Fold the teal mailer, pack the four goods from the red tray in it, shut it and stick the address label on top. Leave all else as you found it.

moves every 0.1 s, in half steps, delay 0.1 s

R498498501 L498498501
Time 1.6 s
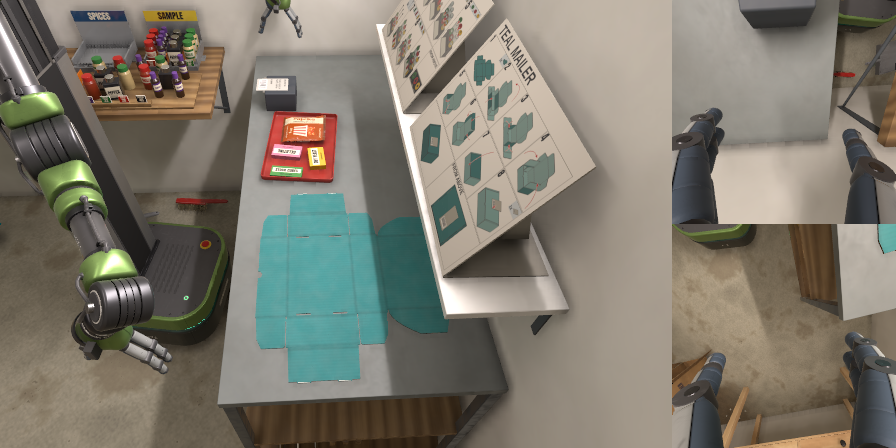C550 R402703336500600500599500489126t500425646i512574647m488574647e372633404 L451702657500600500401500511126t500575645i512426647m488426647e400631604

B501498501
L498498501 B503491502
B506483504
B510474506
B513466507
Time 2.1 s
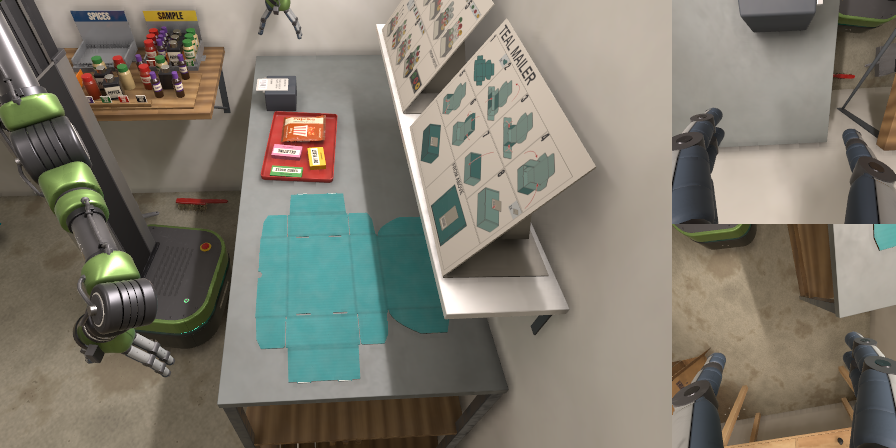C550 R405702333500600500600500490126t500425646i512574647m488574647e373633401 L451703654500600500400500510126t500575645i512426647m488426647e401631601

B516458509
B518451510
B521446512
B522442513
B524439514
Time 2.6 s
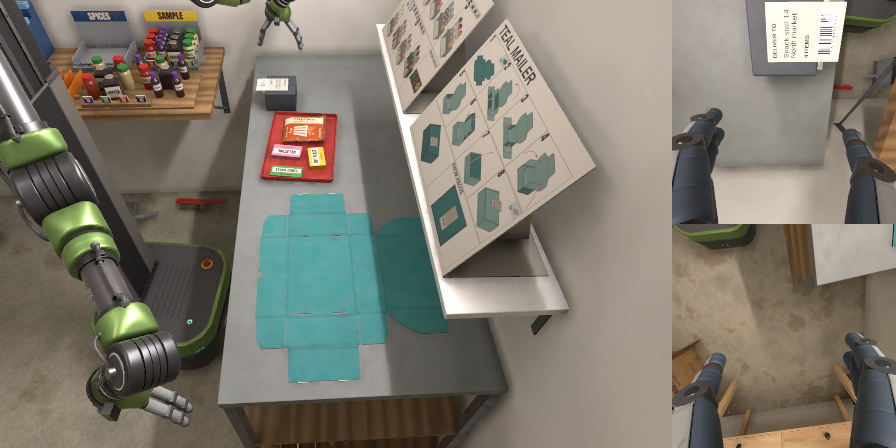C550 R419703309500600500600500494126t500425646i512574647m488574647e384633379 L453702632500600500400500506126t500575645i512426647m488426647e404631580

B524436514
B525434515
B525434515
B525436514
B524438513
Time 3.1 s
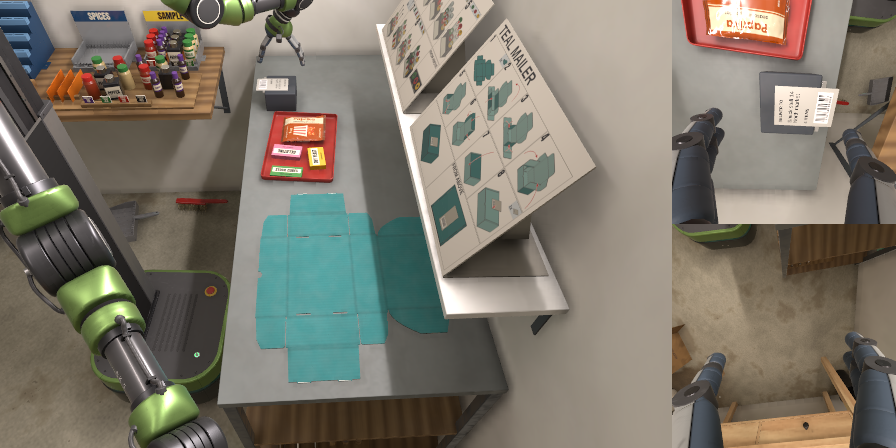C550 R440703279500600500600500499126t500425646i512574647m488574647e401633347 L456702603500600500400500500126t500575645i512426647m488426647e410631549

B522441513
B520446512
B518452511
B516458510
B514465508
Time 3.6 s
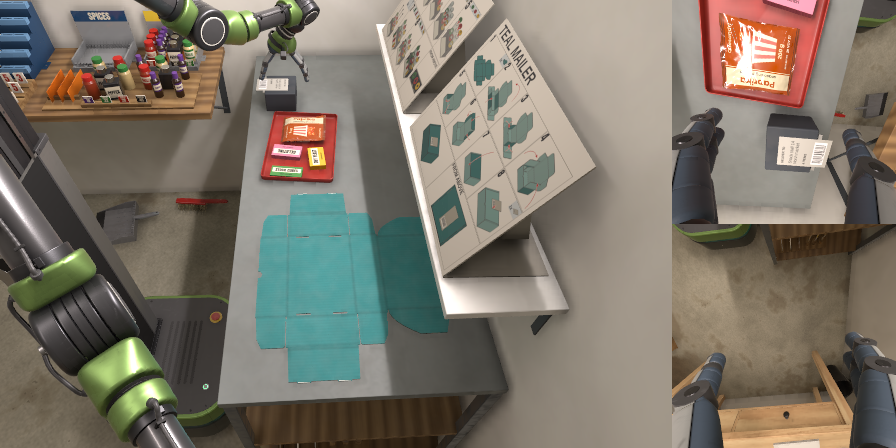C550 R459703253500600500600500504126t500425646i512574647m488574647e417633319 L460702578500600500400500496126t500575645i512426647m488426647e417631521

B511473506
B507482504
B503490502
hold
hold
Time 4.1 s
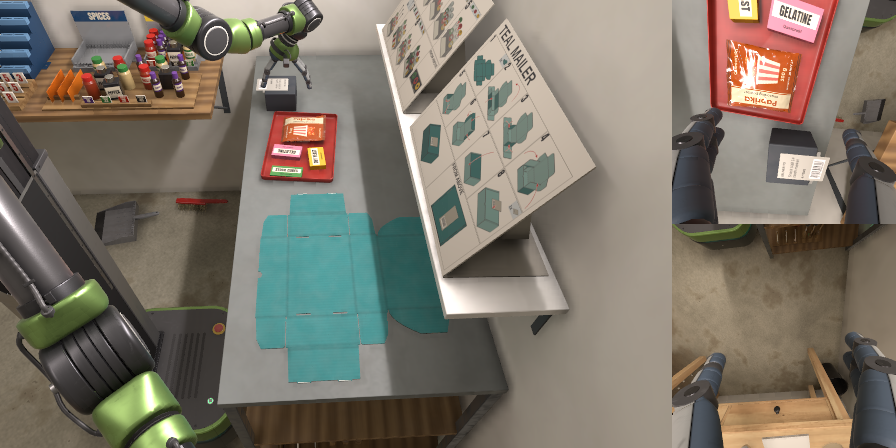C550 R467703244500600500600500506126t500425646i512574647m488574647e425633308 L463702569500600500400500494126t500575645i512426647m488426647e421631510

hold
hold
hold
hold
hold
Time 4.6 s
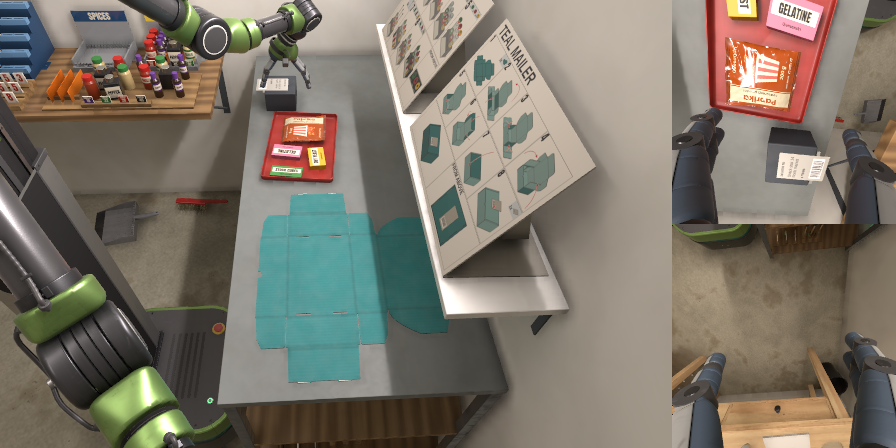C550 R466703245500600500600500506126t500425646i512574647m488574647e425633308 L462703570500600500400500494126t500575645i512426647m488426647e421631510

hold
hold
hold
hold
hold
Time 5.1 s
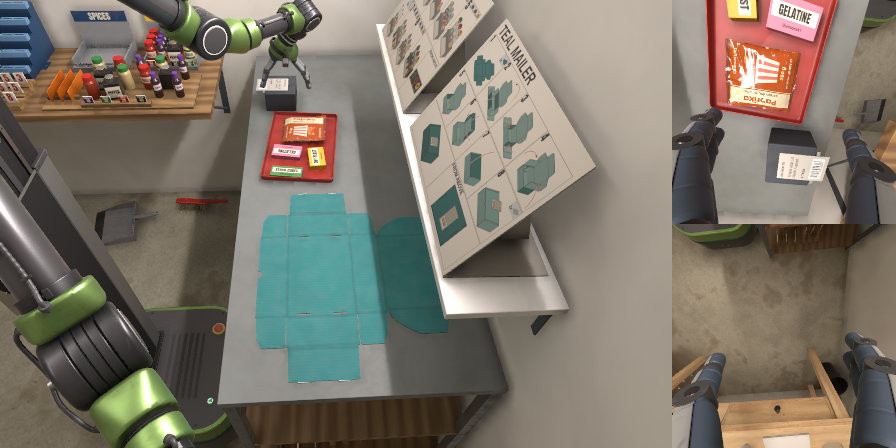C550 R466703245500600500600500506126t500425646i512574647m488574647e425633308 L462702569500600500400500494126t500575645i512426647m488426647e420631509

R543506536488504490500t500508500i500492500m500492500 L527508457499510489500t500491500i500509500m500509500
R585512573477510481500t500512500i500488500m500488500 L556518415496520479500t500488500i500512500m500512500
R612516609468514473500t500511500i500489500m500489500 L571526380495528473500t500488500i500512500m500511500
R614512622468516469500t500510499i500490499m500490499 L572524373494530471500t500489499i500511499m500511499
R603508631472518467500t500511500i500489500m500489500 L565518368493532470500t500489500i500511500m500511500
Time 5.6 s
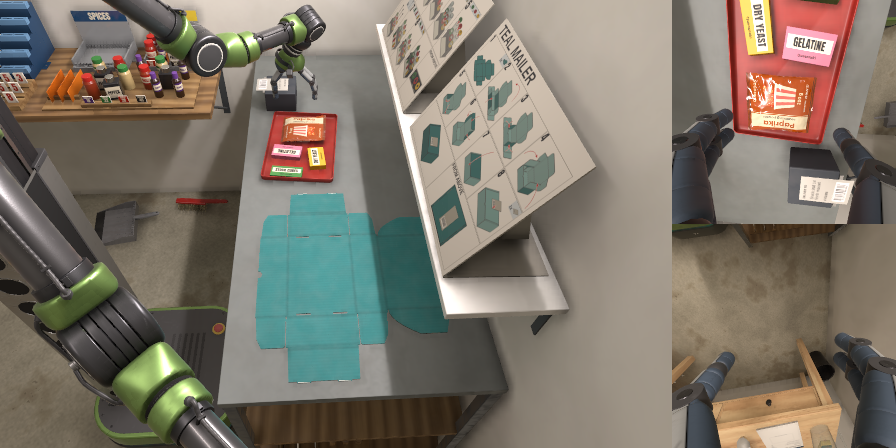C550 R481705257510598486599490500108t500436646i512562647m488562647e425638317 L472706555511599498401511506108t500563646i512438647m488438647e418637501

R592504640476518465500t500511500i500489500m500489500 L556512364492532471500t500489500i500511500m500511500
R577500647480520465500t500512500i500488500m500488500 L547504359492532471500t500488500i500512500m500512500
R564496651484520465500t500511500i500489500m500489500 L538500355490532471500t500488500i500512500m500512500
R549492657488522463500t500511500i500489500m500489500 L529494355489532470500t500489500i500512500m500512500
R534488662493522463500t500511500i500488500m500488500 L521488352487532471500t500488500i500512500m500512500
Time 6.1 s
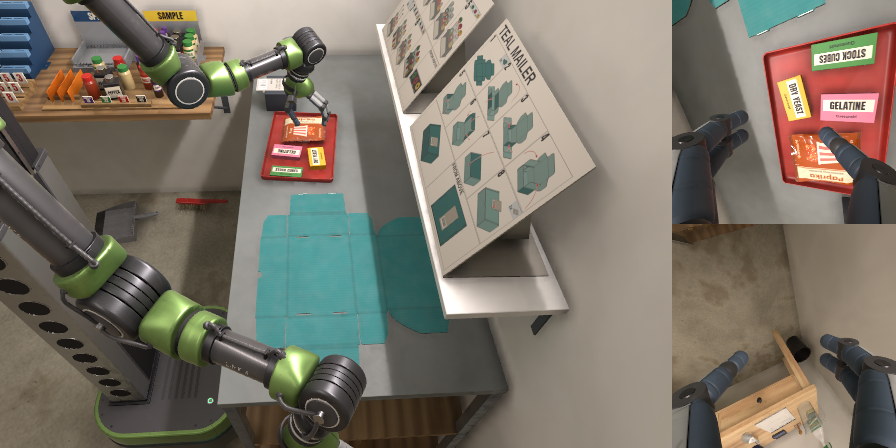C550 R501705289530589466593464490076t500453646i512546647m488546647e420647336 L484707524531594487410533528074t500546646i512455647m488455647e410648484

R515484665497524463500t500512500i500488500m500488500 L510480353488532472500t500488500i500512500m500512500
R500482666501524466500t500512500i500488500m500488500 L500476352488532472500t500488500i500512500m500512500
R481480665506526468500t500512500i500488500m500488500 L488470353486532473500t500488500i500512500m500512500
R466478661510526470500t500504499i500496499m500496499 L480464355486534473500t500491498i500507499m500507499
R450476656513526473500t500515496i500488497m500488497 L473458359486534473500t500497500i500503500m500503500
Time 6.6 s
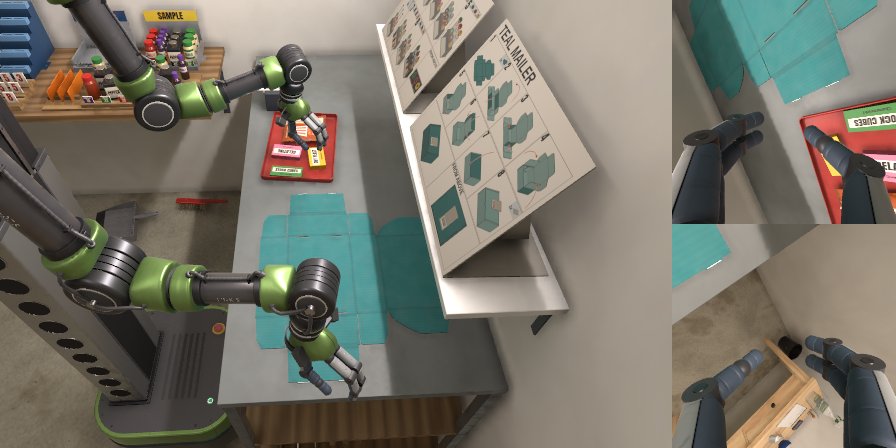C550 R503701325545578457577442474043t500470646i512529647m488529647e407653350 L486703491544585470428553544041t500529646i512472647m488471647e395654471

R436476652516526474500t500503499i500498499m500498499 L468456371485532476500t500493498i500506499m500506499
R421476644519526479500t500514496i500489498m500489498 L474468410489522483500t500484495i500513497m500513497
R416476630520526483500t500497502i500501502m500501502 L486482455t500496499i500503499m500503499
R437482588515518490500t500506499i500495500m500495500 Lt500505502i500497501m500498501
Rt500494502i500504501m500504501
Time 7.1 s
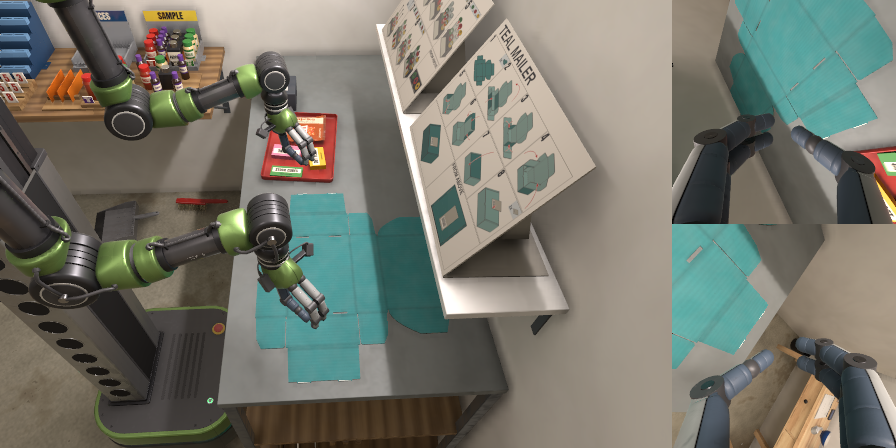C550 R488696357549575457559434453026t500479644i512522646m488522646e389656354 L481696470548576456444565551020t500518643i512481645m488481645e381656465

R492498511504502498500t500496501 Lt500506502
R499500498
Rt500497501 Lm500499500
hold
hold
